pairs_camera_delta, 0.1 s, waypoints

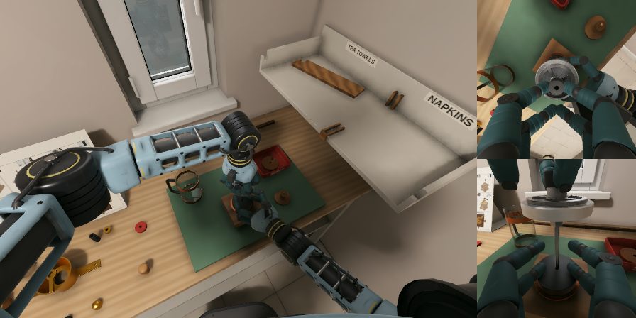R 15 126 732, -62 -49 62, 78 -50 38, 31, tips 19 -23 131, 19 24 131, -19 24 131, -19 -24 131. L 3 78 647, 0 60 80, 88 39 -28, 14, tips 19 15 130, 19 -15 130, -19 -5 128, -19 6 127. Base. Camera 761, 0 -60 -80

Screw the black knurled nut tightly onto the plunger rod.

R: position x=+1 y=+7 z=+7 rotation rx=-1.2 ry=+0.7 rz=-0.5 grip=+1 thumb thumb_x=+0 thumb_y=+0 thumb_z=+0 index index_x=+0 index_y=+0 index_z=+0 middle middle_x=+0 middle_y=-4 middle_z=-1 ring ring_x=+0 ring_y=+1 ring_z=-1 | L: position x=-5 y=-4 z=+4 rotation rx=+0.0 ry=+12.3 rz=+16.5 grip=-14 thumb thumb_x=+0 thumb_y=-17 thumb_z=-7 index index_x=+0 index_y=+27 index_z=-14 middle middle_x=+0 middle_y=+17 middle_z=-11 ring ring_x=+0 ring_y=-17 ring_z=-11 | base forward=+0 left=+1 turn_left=+0.0
